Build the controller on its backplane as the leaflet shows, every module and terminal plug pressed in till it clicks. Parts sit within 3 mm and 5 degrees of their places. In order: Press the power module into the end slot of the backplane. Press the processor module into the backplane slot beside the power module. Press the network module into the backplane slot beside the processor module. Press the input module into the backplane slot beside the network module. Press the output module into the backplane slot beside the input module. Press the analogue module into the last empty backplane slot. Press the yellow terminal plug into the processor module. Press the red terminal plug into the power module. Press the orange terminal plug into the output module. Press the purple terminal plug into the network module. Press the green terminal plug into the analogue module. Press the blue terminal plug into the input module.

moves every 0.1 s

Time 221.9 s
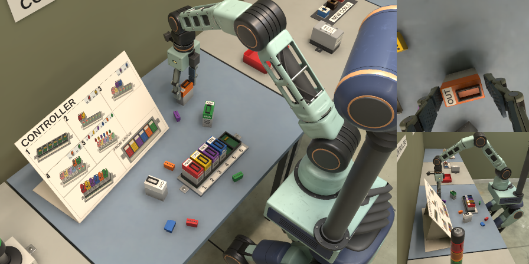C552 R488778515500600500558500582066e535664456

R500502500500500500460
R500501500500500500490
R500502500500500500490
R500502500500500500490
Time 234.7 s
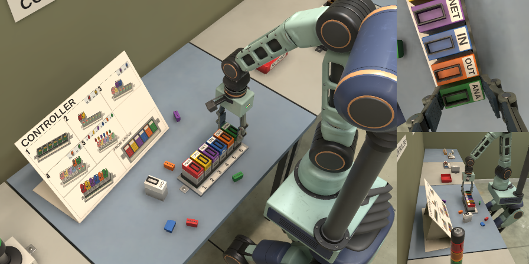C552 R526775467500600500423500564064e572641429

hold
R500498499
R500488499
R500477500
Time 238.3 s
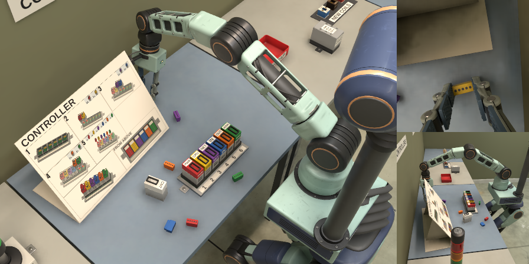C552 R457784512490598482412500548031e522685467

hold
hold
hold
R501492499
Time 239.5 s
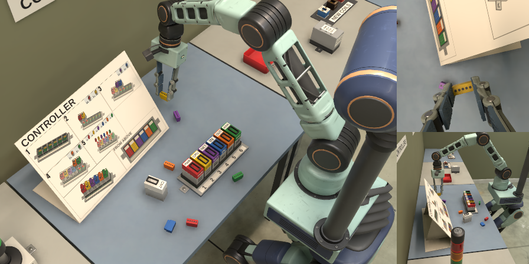C552 R473765498488598483415499552031e539659451

R535488462499503499500
R533490460500503499500
R529492458499504499500
R524494456499504499500
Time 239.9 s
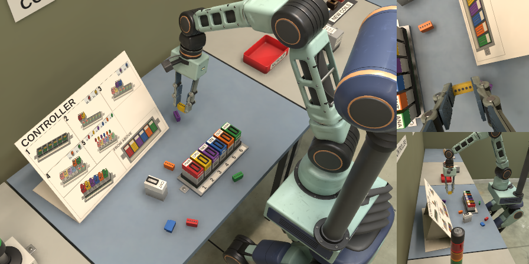C552 R490760480487598484418499557031e554647439

R520496453499503499500
R515498450499503500500
R511499450499503500500
R509499454
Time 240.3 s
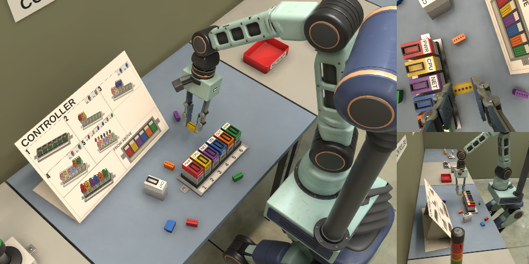C552 R498759459486598484421499562031e568642430

R508499460499502499500
R508499468
R509499474499501500500
R509499480
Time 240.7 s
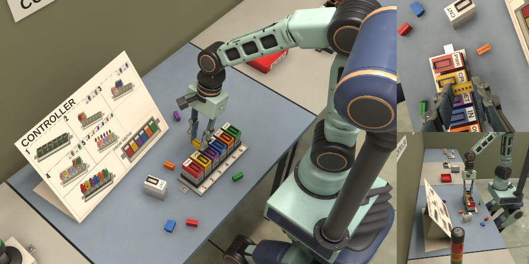C552 R502759444487598484423499563031e577640425

R508499484
R506499488
R505499492
R503500496
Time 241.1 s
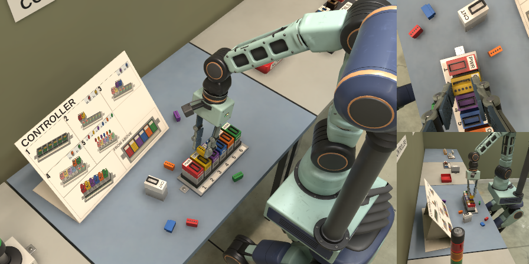C552 R505758439486598484423499564031e582640424

R501500498
hold
hold
R500505501500501500500
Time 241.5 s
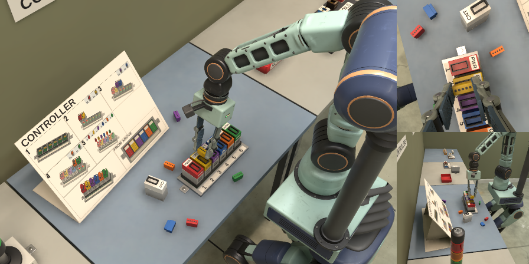C552 R505758438486598484423500563031e582639423

R500510501
R500511501
R500510500
R500510500
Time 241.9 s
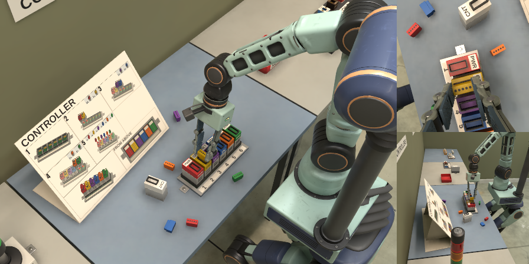C552 R505762438487598484423500564031e579640424

R500510500
R500513500
R500516500
hold
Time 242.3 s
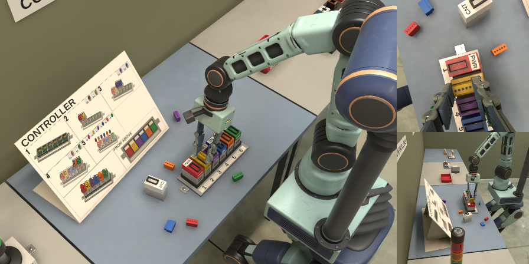C552 R505764438486598484423499564031e577640425

hold
R500506500
R500500500
R500499500
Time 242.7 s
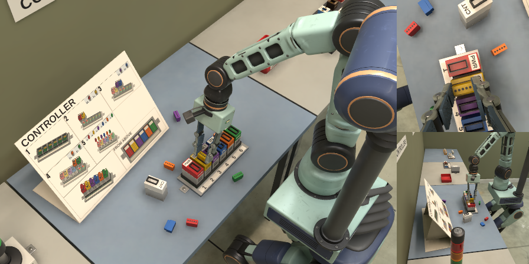C552 R505764438486598484423499564031e578640424

hold
hold
R500499501500500499513
hold
hold
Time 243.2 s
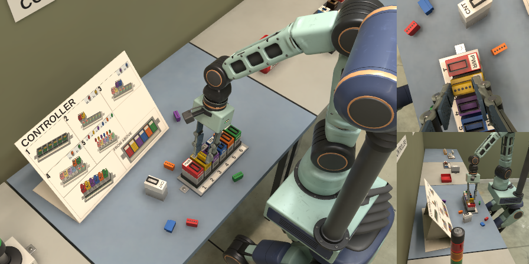C552 R505764438487598484423500564034e578640425

hold
hold
hold
R500494499
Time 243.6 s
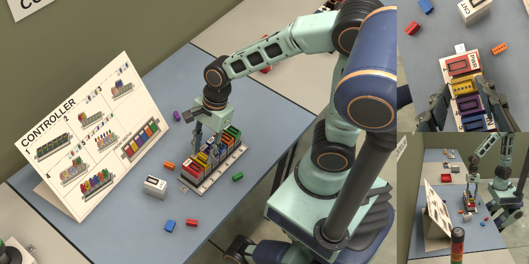C552 R505764438487598484423500564044e578640425

R500485499
R500481500
R500485500
R500492500
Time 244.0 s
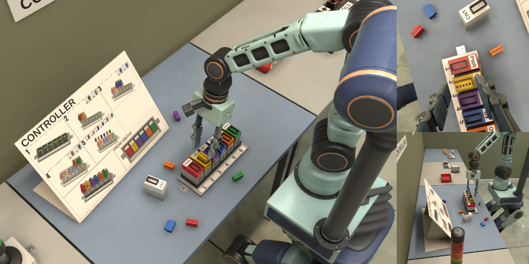C552 R505757438487598484423500564044e582639423

R500497500
hold
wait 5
R500501499
hold
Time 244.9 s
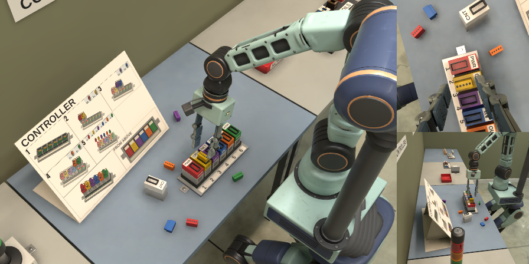C552 R505757438487598484423500564044e583639423

hold
hold
B496498500
B484494500
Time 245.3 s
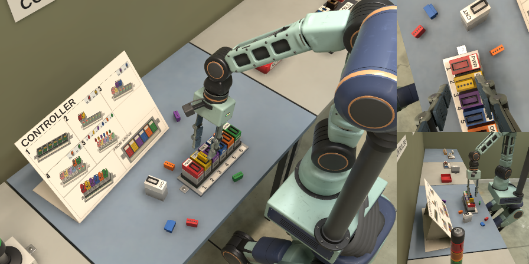C552 R506757438487598484423500564044e583639423

B471488500
R502499500 B463484500
B466485500
B478490500
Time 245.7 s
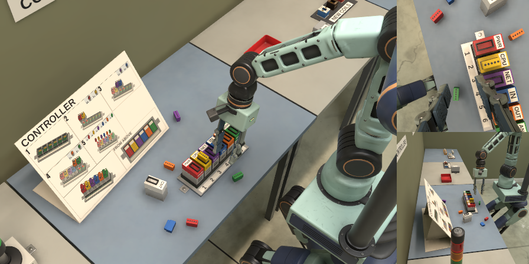C552 R522757433487598484423500564044e597639419

hold
hold
hold
hold
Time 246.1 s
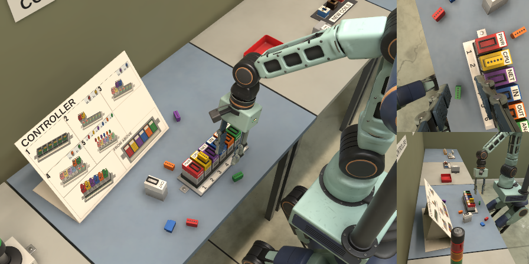C552 R522757433487598484423500564044e599639418

hold
hold
R495504492501498500504
R489508483501496499500
R482513474502492498500
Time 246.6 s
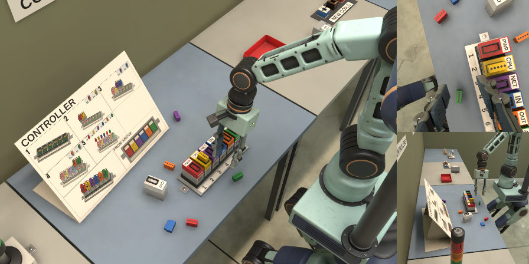C552 R520759430488598485421500562048e597640419

R479516470504489497500
R479516468505487497500
R480516469505485497500
R480516470505485498500
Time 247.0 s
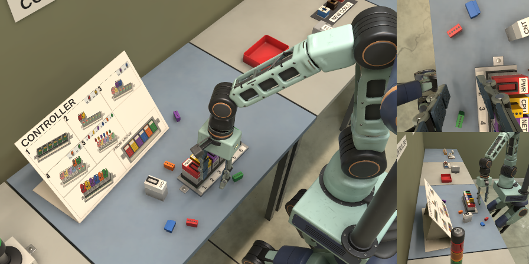C552 R512765418495599489412500548048e583642418

R480516471505486498500
R479515470505486499500
R479516469504486499500
R482514474503489500500
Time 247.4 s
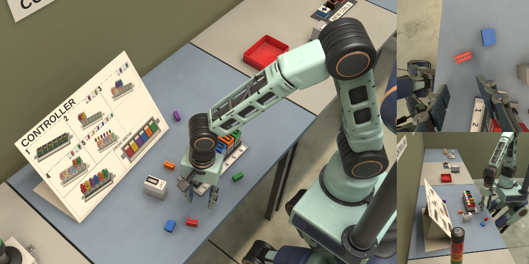C552 R503772403500600497403501525048e569646415

R485510479503493500500
R489506485502496500500
R493505490
hold
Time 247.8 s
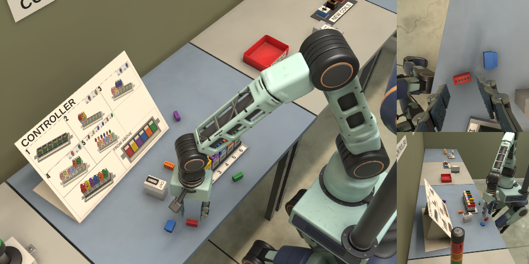C552 R498776396501600501402501518048e562649411

hold
R500500500
hold
R500501500
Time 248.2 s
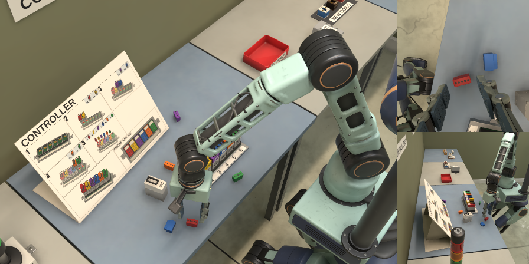C552 R498776396500600500402500518048e562649411

R500507500
R500514499500499501500
R501518499
R501517499500499500460
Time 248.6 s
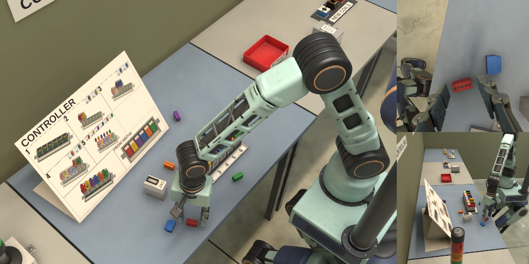C552 R498782395500600500402500517048e559651411

R500513500500500500460
R500507500500500500460
R500503500500500500460
R500501500
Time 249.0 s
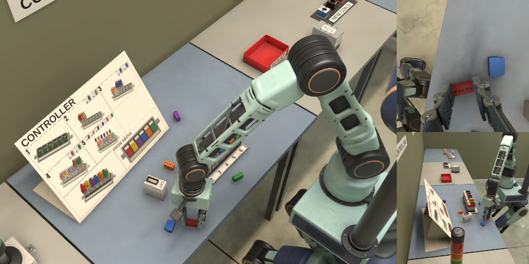C552 R498785395500600500402500517031e557652411

hold
hold
hold
hold
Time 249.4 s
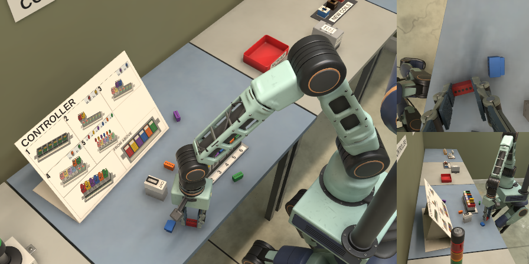C552 R498785395500600500402500517031e557652411

R500490501
R500479502499502500500
R501469509499507500500
R502466517500511500500
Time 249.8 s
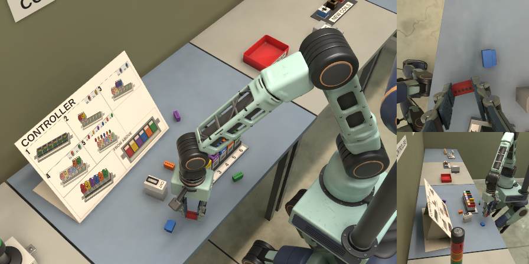C552 R498775398499600499403500524031e563649412

R503468524500514500500
R503473529500515500500
R503478533500515499500
R503482535500516499500
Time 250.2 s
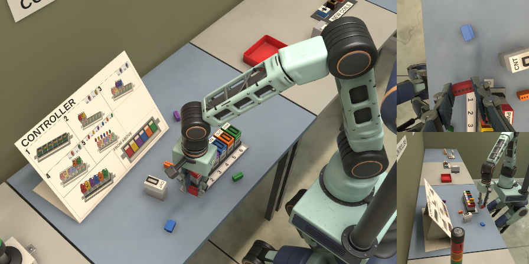C552 R499764411500600499411500545031e571645415

R503485538500516500500
R502488538500514500500
R500492534501511500500
R499496528501508499500
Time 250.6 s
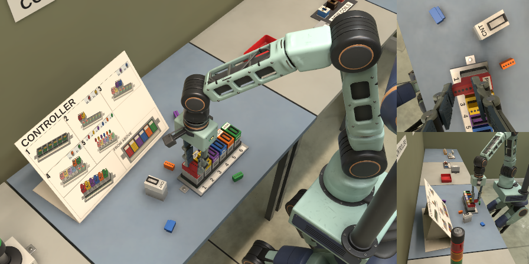C552 R499759426499600499421500562031e575644419

R500498519
R500499512500502500500
R500499506
hold
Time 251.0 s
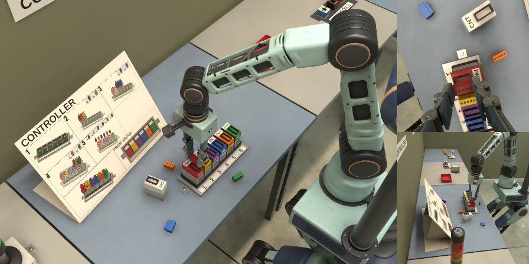C552 R499759431500600499423500564031e574644420

hold
hold
R500505499501500500500
R500510498
R500512498e493502496
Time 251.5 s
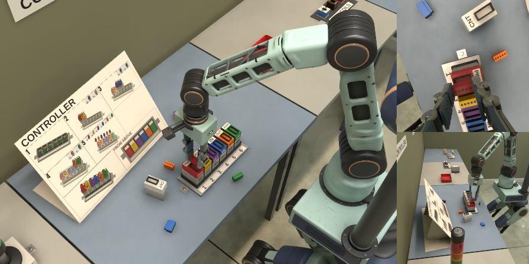C552 R499761431500600500423500564031e573644420

R500511500
R500510500
R500511500
R500514500
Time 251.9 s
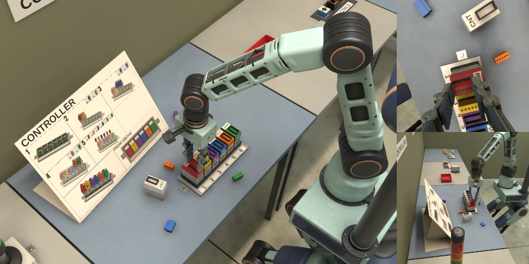C552 R499764431499600500423499564031e571645419

R500517500
R500516500500500499500
R500513500
R500506500
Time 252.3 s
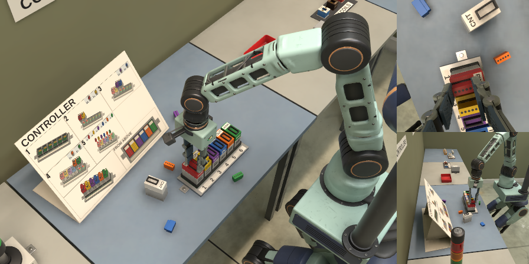C552 R499765431499600500423499564031e570645419

R500500500
R500499500
hold
R500498500
hold
R500498500500500500513
